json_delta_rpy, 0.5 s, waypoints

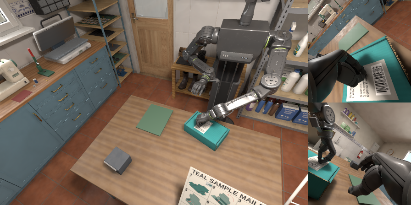R 321 -185 1016, 65 -11 -75, 68 -36 64, 52, tips 12 7 104, 18 72 105, 4 72 106, -10 72 102, -23 74 92. L 513 -114 935, 0 5 -100, 0 100 5, 0, tips 11 -34 102, 19 -38 104, 3 -39 104, -10 -42 102, -23 -44 92. Base. Camera 1203 -86 1832, -62 -33 -71, -38 92 -9

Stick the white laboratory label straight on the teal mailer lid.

{"right": {"position": {"x": 0.6, "y": -0.6, "z": -0.3}, "rotation": {"roll": 0.0, "pitch": 0.1, "yaw": 0.0}, "thumb": {"thumb_x": 0.1, "thumb_y": -0.6, "thumb_z": -0.1}, "index": {"index_x": 0.0, "index_y": 0.2, "index_z": 0.0}, "middle": {"middle_x": 0.0, "middle_y": 0.2, "middle_z": 0.0}, "ring": {"ring_x": 0.0, "ring_y": 0.2, "ring_z": 0.0}, "little": {"little_x": 0.0, "little_y": -0.1, "little_z": 0.0}}, "left": {"position": {"x": 25.9, "y": -9.7, "z": -3.7}, "rotation": {"roll": 0.0, "pitch": -0.2, "yaw": 0.1}, "thumb": {"thumb_x": 0.4, "thumb_y": -2.0, "thumb_z": -0.4}, "index": {"index_x": -0.3, "index_y": -2.2, "index_z": 0.4}, "middle": {"middle_x": -0.2, "middle_y": -1.6, "middle_z": 0.4}, "ring": {"ring_x": 0.0, "ring_y": -0.1, "ring_z": 0.0}, "little": {"little_x": -0.1, "little_y": -0.3, "little_z": 0.2}}, "base": {"forward": 0.1, "left": 0.0, "turn_left": 0.0}}
